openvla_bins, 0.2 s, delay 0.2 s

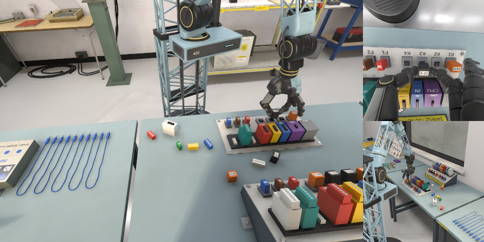R 408 -44 786, 10 72 68, 99 -13 0, 21, tips 0 -23 175, 30 104 173, 0 21 177, -30 95 176. Camera 585, -3 -73 -68

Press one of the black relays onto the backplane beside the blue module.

128 128 129 128 128 128 10 128 128 128 128 128 128 128 128 128 128 128 128
